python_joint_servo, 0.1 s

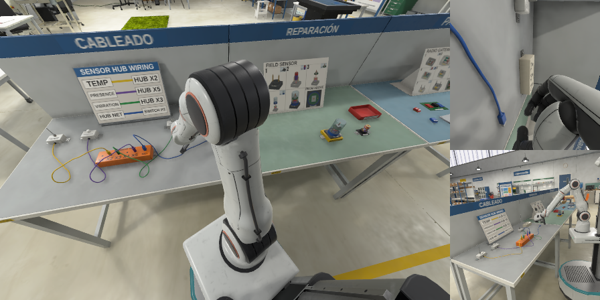R joints 0 12 129 103 -59 -95, 548 -218 59, -19 -78 -60, 97 -25 2, 12, tips 25 43 154, 25 90 157, 9 62 105, -14 57 94, -30 56 84. Torso joints 447. Base. Camera 6 114 658, 53 -35 -77, -55 -84 0
arm.servo_j([-0.005, 0.211, 2.243, 1.804, -1.033, -1.656])
arm.gripper.move(0.012)
arm.move_thumb(0.025, 0.043, 0.154)
arm.move_index(0.025, 0.090, 0.157)
arm.move_middle(0.009, 0.062, 0.105)
arm.move_ring(-0.014, 0.057, 0.094)
arm.move_little(-0.030, 0.056, 0.084)
torso.move(0.447)
base.move(0.000, 0.000, 0.000)

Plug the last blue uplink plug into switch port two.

arm.servo_j([-0.010, 0.225, 2.225, 1.837, -1.049, -1.692])
arm.move_index(0.025, 0.090, 0.156)
arm.move_ring(-0.014, 0.057, 0.093)
arm.move_little(-0.031, 0.056, 0.085)
